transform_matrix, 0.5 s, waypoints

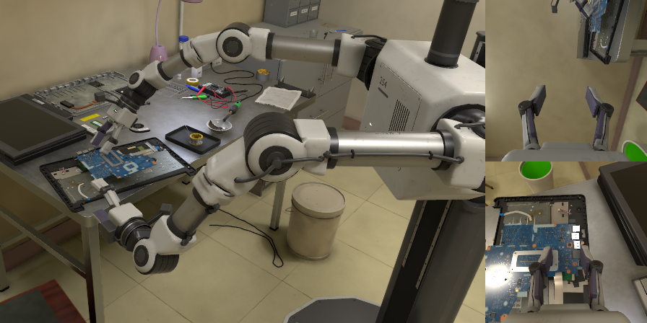R 804 -384 807, 55 34 -76, 52 -86 -1, 49. L 764 12 893, 56 -83 2, 1 -1 -100, 70. Camera 642 886 1511, -18 -85 -50, -98 15 10
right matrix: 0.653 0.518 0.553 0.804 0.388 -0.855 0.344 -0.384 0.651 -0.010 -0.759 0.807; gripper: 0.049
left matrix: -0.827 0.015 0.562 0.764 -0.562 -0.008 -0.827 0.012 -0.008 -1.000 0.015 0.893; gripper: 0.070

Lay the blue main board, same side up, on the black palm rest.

right matrix: 0.645 0.518 0.562 0.805 0.385 -0.856 0.346 -0.385 0.660 -0.006 -0.751 0.785; gripper: 0.042
left matrix: -0.827 0.015 0.561 0.764 -0.561 -0.008 -0.827 0.012 -0.008 -1.000 0.015 0.893
